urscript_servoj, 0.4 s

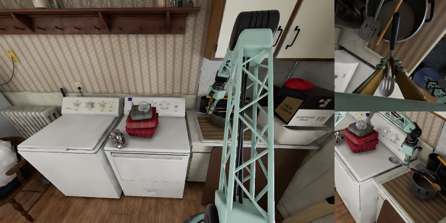R joints 44 42 86 5 48 47, 682 -605 196, 9 1 -100, -99 8 -9, 7. Torso joints 247. Base. Camera 60 169 762, 75 -38 -53, -45 -89 0
servoj([0.7740, 0.7398, 1.4983, 0.0924, 0.8455, 0.8219])
rq_move(244)
set_torso([0.247])
set_base([0.000, 0.000, 0.0000])

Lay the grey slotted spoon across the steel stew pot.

servoj([0.8601, 0.7978, 1.3729, 0.0490, 0.8899, 1.0517])
rq_move(255)
set_base([0.000, 0.000, -0.0002])
